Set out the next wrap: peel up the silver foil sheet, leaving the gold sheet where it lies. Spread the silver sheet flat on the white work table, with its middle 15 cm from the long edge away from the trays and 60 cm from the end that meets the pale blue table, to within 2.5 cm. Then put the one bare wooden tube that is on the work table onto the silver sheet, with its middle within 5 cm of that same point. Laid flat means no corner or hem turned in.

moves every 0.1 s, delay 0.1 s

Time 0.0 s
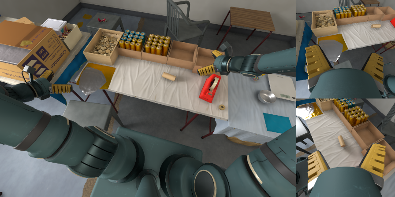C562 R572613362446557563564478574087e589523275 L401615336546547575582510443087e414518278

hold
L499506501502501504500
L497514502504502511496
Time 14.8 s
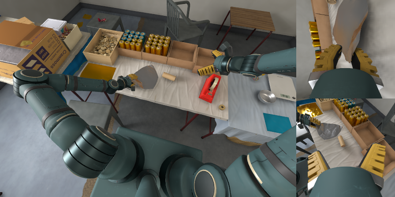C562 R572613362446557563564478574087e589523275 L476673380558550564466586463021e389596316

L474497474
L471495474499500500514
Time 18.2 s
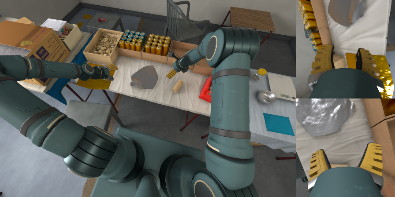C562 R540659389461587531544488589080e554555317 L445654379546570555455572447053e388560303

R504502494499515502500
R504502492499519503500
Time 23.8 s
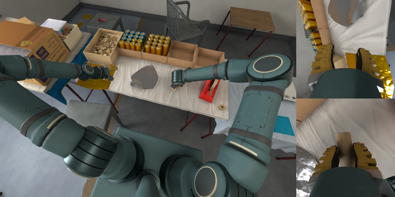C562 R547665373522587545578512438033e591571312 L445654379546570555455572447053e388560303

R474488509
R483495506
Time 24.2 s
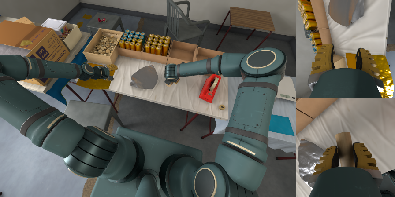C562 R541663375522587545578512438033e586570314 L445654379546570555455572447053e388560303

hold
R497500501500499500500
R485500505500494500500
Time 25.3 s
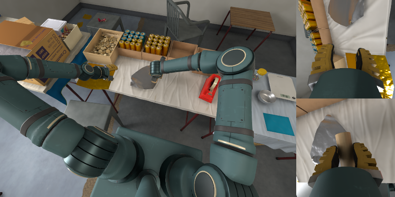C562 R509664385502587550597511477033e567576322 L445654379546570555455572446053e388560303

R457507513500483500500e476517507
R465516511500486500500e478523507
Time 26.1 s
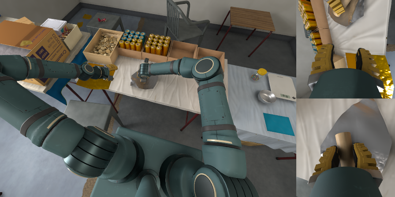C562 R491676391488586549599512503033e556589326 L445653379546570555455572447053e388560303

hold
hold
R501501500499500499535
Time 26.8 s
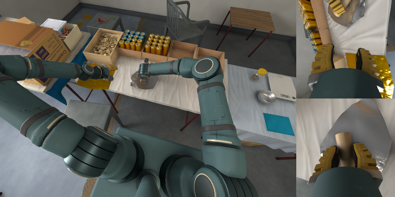C562 R491676391488587549599512503055e556589326 L445653379546570555455572447053e388560303

hold
R501500500
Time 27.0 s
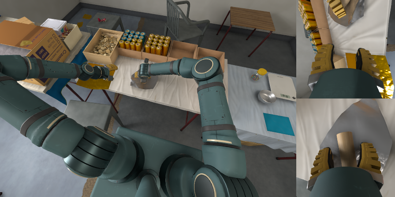C562 R491676391488587549599512503062e556589326 L445653379546570555455572447053e388560303

hold
R501496499500500500503
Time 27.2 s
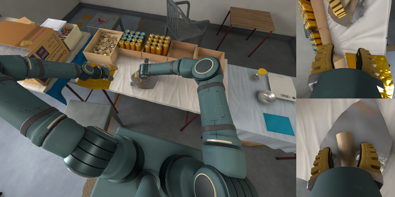C562 R491676391488587549599512503062e556589326 L445653379546570555455572447053e388560303

R501483495
R502468489500500500504
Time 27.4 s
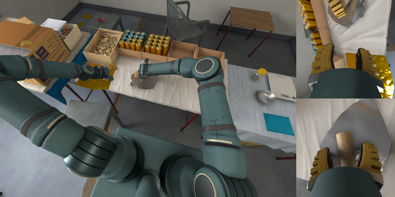C562 R492674390488587549599512503066e557587325 L445653379546570555455572446053e388560302

R505461479
R507462469
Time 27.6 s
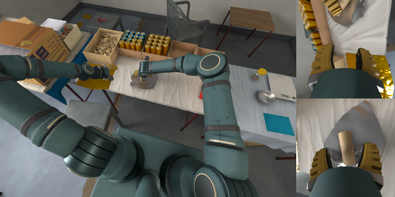C562 R493664384488586549599512503071e560580324 L445653379546570555455572447053e388560303

R510467459
R511473455500500500505
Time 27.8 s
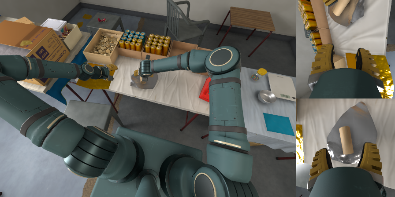C562 R495657376488586549599512503076e565572322 L445653379546570555455572447053e388560303

R511476453e523471486
R511477454e521475486
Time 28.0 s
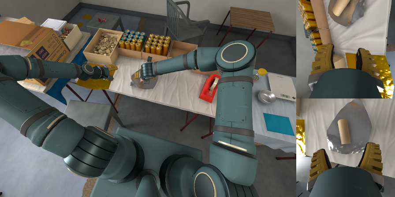C562 R497652366488586549599512503077e569566319 L445653379546570555455572447053e388560303

R510479457
R508482465
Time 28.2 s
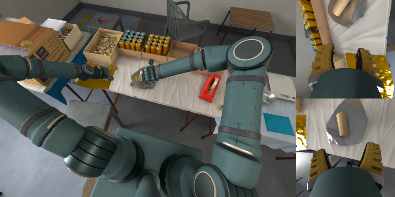C562 R499649359488586549599512503077e573561316 L445653379546570555455572447053e388560303

R505491480
hold
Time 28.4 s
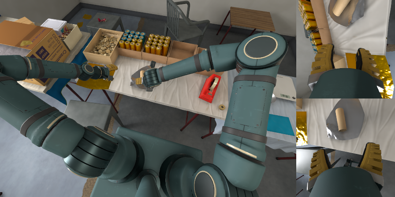C562 R500646355488586549599512503077e575558314 L445653379546570555455572447053e388560303

R500501500
hold
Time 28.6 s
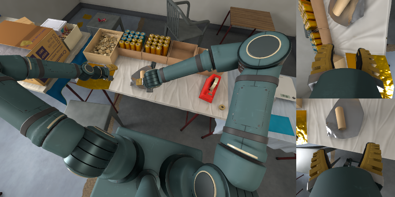C562 R500646354488586549599512503077e575558314 L445654379546570555455572447053e388560303

hold
hold
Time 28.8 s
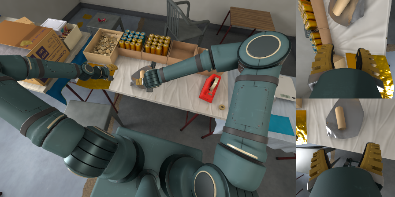C562 R500646354488586549599512503077e575558314 L445653379546570555455572447053e388560303

R500500500
hold
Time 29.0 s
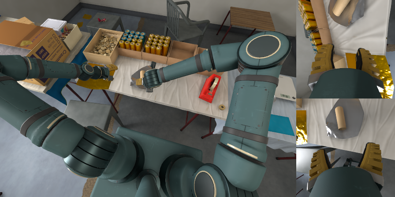C562 R500646354488586549599512503077e575558314 L445654379546570555455572447053e388560303

hold
hold
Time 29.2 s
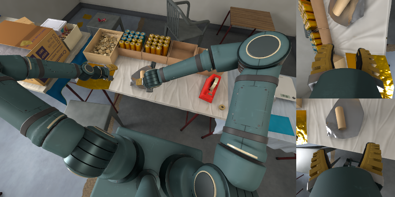C562 R500646354488586549599512503077e575558314 L445653379546570555455572447053e388560303

hold
hold
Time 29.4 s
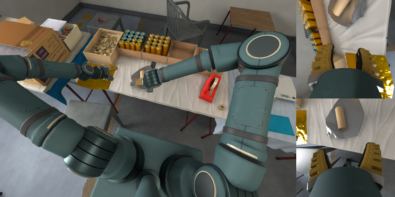C562 R500646354488586549599512503077e575558314 L445654379546570555455572447053e388560303

done
